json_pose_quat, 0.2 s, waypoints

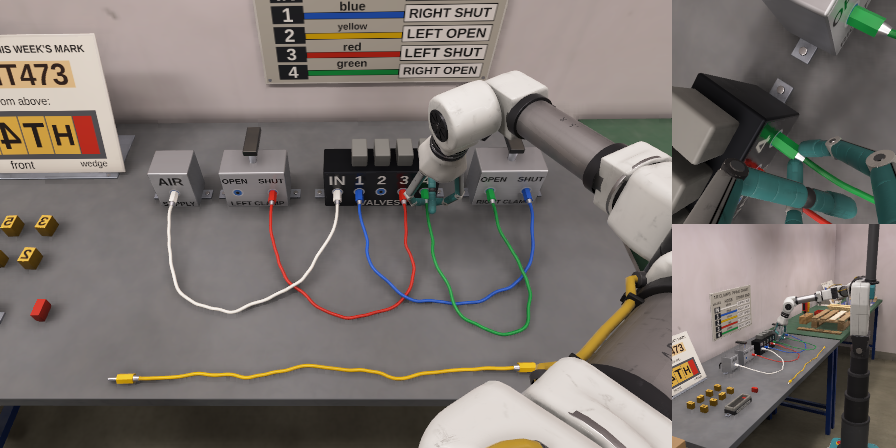R 645 -439 910, 37 -5 -93, -92 12 -37, 49, tips 0 53 154, 8 18 201, -10 18 201. Base. Camera 41 -193 1594, 62 -7 -78, -13 -99 -2
{"arm": {"position": [0.645, -0.439, 0.910], "rotation": [0.124, -0.648, 0.738, -0.142], "gripper": 0.049, "thumb": [0.000, 0.053, 0.154], "index": [0.008, 0.018, 0.201], "middle": [-0.010, 0.018, 0.201]}, "base": [0.000, 0.000, 0.000]}

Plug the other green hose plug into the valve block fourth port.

{"arm": {"position": [0.626, -0.437, 0.902], "rotation": [0.131, -0.646, 0.737, -0.149], "gripper": 0.021, "thumb": [0.000, 0.053, 0.155], "index": [-0.004, 0.003, 0.196], "middle": [0.003, 0.003, 0.196]}}
